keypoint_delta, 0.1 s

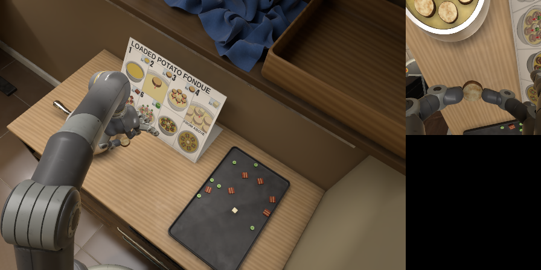R -182 963 521, 1 100 0, 81 -1 58, 26, tips 0 -27 158, 30 101 174, 0 23 160, -30 100 174. Base. Camera 1923, 7 87 50, 100 -8 0

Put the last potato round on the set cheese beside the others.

R452500526517500502479501499t500502499i500500500m500496498r500500500 B500500500
